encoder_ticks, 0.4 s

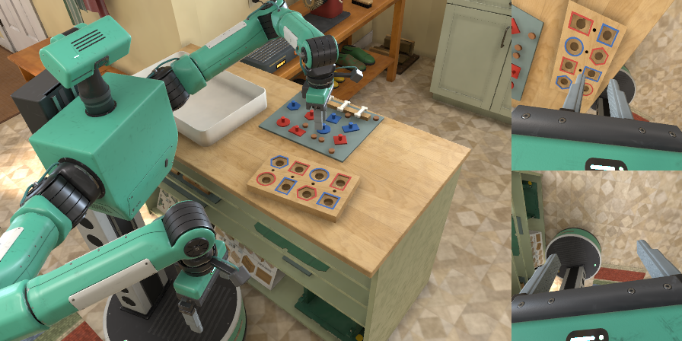R joints 126 60 -107 107 -69 98 -134, 523 -336 1133, 0 0 -100, 0 -100 0, 110. L joints 115 49 -96 102 -71 99 -124, 560 255 1135, 0 0 -100, 5 -100 0, 33. Torso joints 603. Base. Camera 851 -691 1882, -35 65 -68, 92 39 -10
3476,2726,826,3265,1258,3162,524,110,3356,2603,957,3205,1235,3175,642,33,603,0,0,2048

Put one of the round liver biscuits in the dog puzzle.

3476,2725,826,3264,1258,3162,524,110,3342,2736,937,3228,1188,3181,553,33,602,0,0,2048
